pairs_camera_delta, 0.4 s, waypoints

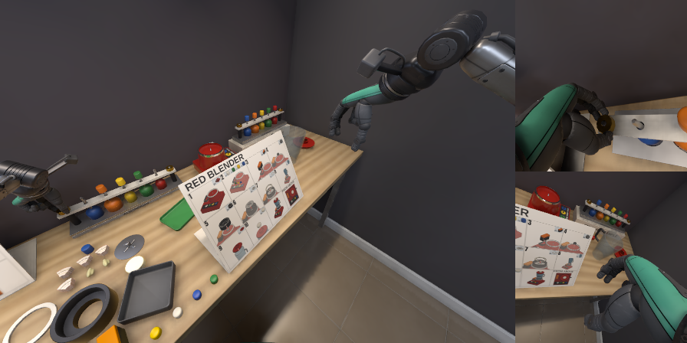R 218 -85 429, -1 78 62, -26 -60 76, 63, tips 15 7 125, 24 85 125, 6 85 125, -10 40 66, -22 39 59. L -662 126 579, 1 77 64, 94 21 -27, 24, tips 15 -26 124, 23 -65 125, 6 -65 124, -10 -40 66, -22 -39 59. Base. Head 0 36. Camera 571, 0 -78 -63

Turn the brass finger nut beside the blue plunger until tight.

R: position x=+0 y=+0 z=+0 grip=+1 thumb thumb_x=+0 thumb_y=+0 thumb_z=+0 index index_x=+0 index_y=+0 index_z=+0 middle middle_x=+0 middle_y=+0 middle_z=+0 ring ring_x=+0 ring_y=+0 ring_z=+0 little little_x=+0 little_y=+0 little_z=+0 | L: position x=-1 y=+1 z=+0 rotation rx=+0.0 ry=+5.5 rz=+4.4 grip=-18 thumb thumb_x=+5 thumb_y=-41 thumb_z=-20 index index_x=-3 index_y=+23 index_z=-8 middle middle_x=-1 middle_y=+19 middle_z=-9 ring ring_x=+0 ring_y=+0 ring_z=-5 little little_x=+1 little_y=-1 little_z=-4 | base forward=+0 left=+0 turn_left=+0.0 | head pan=-0.2 tilt=-0.2
